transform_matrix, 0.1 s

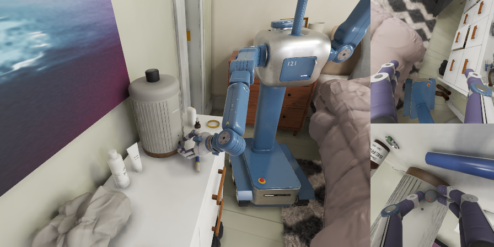R 547 -585 870, -55 -70 -46, 81 -31 -50, 25, tips 0 -25 146, 12 17 147, -12 18 146. L 569 195 1120, 37 -32 -87, 2 -94 35, 126, tips 0 75 145, 12 -74 147, -12 -74 147. Camera 1166 -520 1368, -84 -7 -54, -4 100 -7
right matrix: -0.207 0.808 -0.552 0.547 0.645 -0.311 -0.698 -0.585 -0.735 -0.501 -0.457 0.870; gripper: 0.025; thumb: 0.000 -0.025 0.146; index: 0.012 0.017 0.147; middle: -0.012 0.018 0.146
left matrix: 0.930 0.018 0.368 0.569 0.143 -0.938 -0.315 0.195 0.339 0.346 -0.875 1.120; gripper: 0.126; thumb: 0.000 0.075 0.145; index: 0.012 -0.074 0.147; middle: -0.012 -0.074 0.147

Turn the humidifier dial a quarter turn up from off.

right matrix: -0.208 0.808 -0.552 0.547 0.645 -0.311 -0.698 -0.585 -0.735 -0.501 -0.457 0.870; gripper: 0.021; thumb: 0.000 -0.025 0.145; index: 0.012 0.012 0.147; middle: -0.012 0.013 0.146
